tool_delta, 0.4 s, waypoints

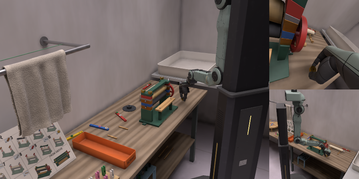R 346 815 1740, 0 100 0, -23 0 97, 9, tips 20 37 148, 21 76 150, 8 54 76, -14 52 68. Base. Camera 866, -1 39 92, 100 3 0

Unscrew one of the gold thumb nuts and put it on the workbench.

R501500533499499501491t502514496i502483495m500500501r500499500 B500500500
